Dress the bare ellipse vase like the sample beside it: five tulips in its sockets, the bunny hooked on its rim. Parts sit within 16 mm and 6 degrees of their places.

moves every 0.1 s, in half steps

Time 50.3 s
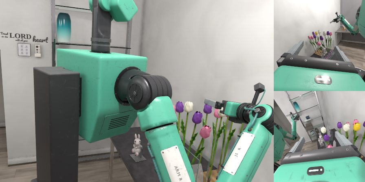C513 R582554449473507596596513526110e547622363 L471543573587507452453542422110e396616556

R498498498 L498498498
R498494498 L498494498
R498482498e502484500 L498482498e500484500
R498466498e500466502 L498466498e500466500
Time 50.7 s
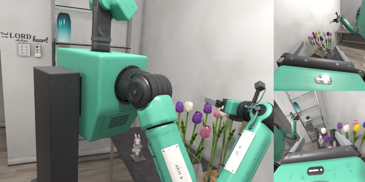C513 R583552449473507596596513526110e548620363 L472541573587507452453542422110e396615556

R498452498e502454500 L497452497e500454502
R497444497e509450498 L497444497e500450508
R496450499e506454499 L498448500e501452506
R498456500e502456500 L498454500e500456502
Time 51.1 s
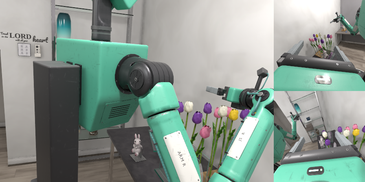C513 R582541449473507596596513526110e549610363 L471530573587507452453542422110e396605557

R498458498e500458502 L498458498e500460498
R498456498e500458500 L498456498e500458500
R498458498e500458500 L498458498e500460498
R498464498e496462501 L498464498e501462494
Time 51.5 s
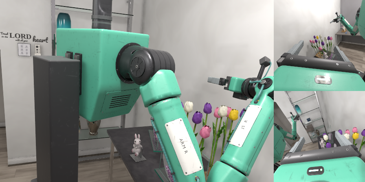C513 R583532449473507596596513526110e549601363 L472521573587507452453542422110e396596557

R498476498e489470502 L498476498e502472490
hold
hold
hold
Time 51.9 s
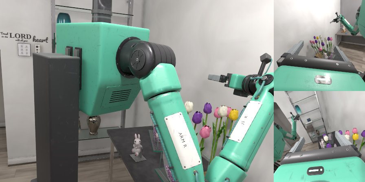C513 R582530449473507596596513526110e547598363 L472519573587507452453542422110e396592556

hold
hold
L497498497 B500501500
B502505499
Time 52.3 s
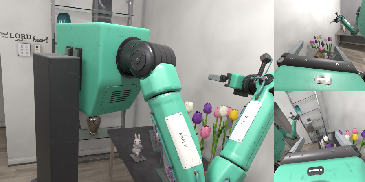C513 R583530449473507596596513526110e547597363 L471519573587508452453542422110e396592556

B504511499
B506518498
B508525498
B510532497
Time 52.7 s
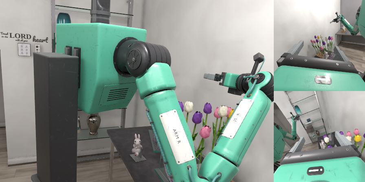C513 R579530456474507596596513525110e544597370 L469519581587508451453542422110e394592563

B512538496
B514543495
B516548495
B517553495
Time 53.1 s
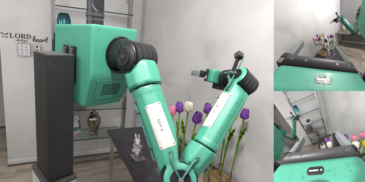C513 R571530472475507597596513524110e535597386 L462519599586508450452542423110e387592581

B518558494
B520562493
B521565493
B522567493
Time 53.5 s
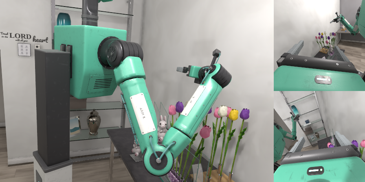C513 R560530496477507597597513522110e523597409 L454519625585508448450542424110e379592607

B522569493
B523570493
B523570493
B523570492
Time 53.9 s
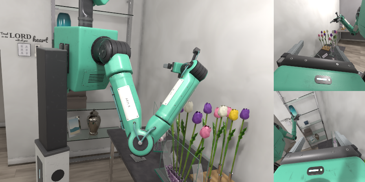C513 R548530522479507598597513520110e509597436 L445519654584507446449542425110e370592637

B522570492
B522569493
B521566494
B521563494
